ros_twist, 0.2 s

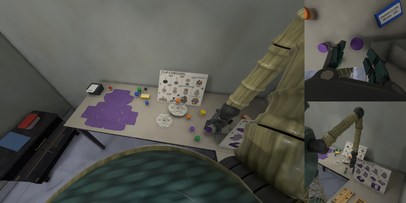R 369 -501 92, 0 1 -100, -68 -73 0, 62. Base. Camera 126 -16 780, 64 -12 -76, -19 -98 0

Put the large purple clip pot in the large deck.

twist: {linear: {x: 0.002, y: 0.003, z: -0.032}, angular: {x: 0.00, y: 0.00, z: 0.00}}
gripper: {position: 0.062}
cmd_vel: {linear: {x: 0.000, y: 0.000}, angular: {z: 0.00}}
